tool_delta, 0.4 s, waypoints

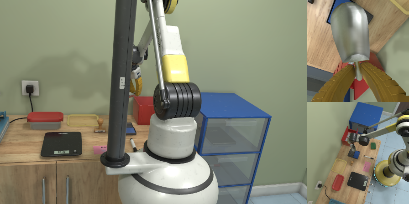R -46 468 1419, 21 93 32, -83 0 56, 12. Camera 1378, 4 34 94, 99 -11 0

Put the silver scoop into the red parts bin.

R373450562513499531491
